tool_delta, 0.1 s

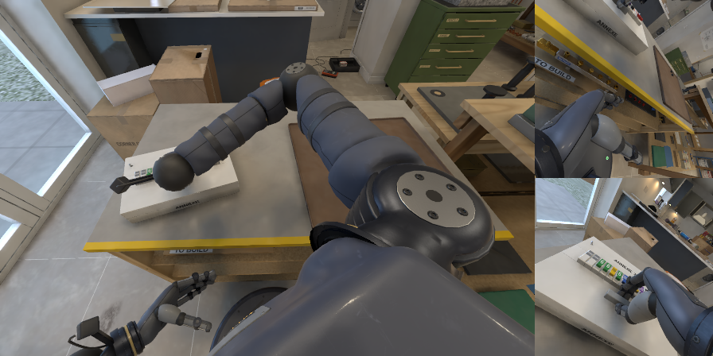R -261 467 352, -15 98 13, -39 -17 91, 9, tips 15 35 124, 23 60 125, 6 58 125, -10 43 56, -22 41 51. L -133 521 56, 98 18 9, 16 -42 -89, 96, tips 15 12 123, 21 -106 124, 4 -106 125, -13 -107 122, -28 -104 102. Base. Head -43 53. Camera 545, 0 79 61, 100 0 0

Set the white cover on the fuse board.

R499500502500500500498t500499500i500501500m500501500r500500500l500500500 L500499500 B500500500 E500500
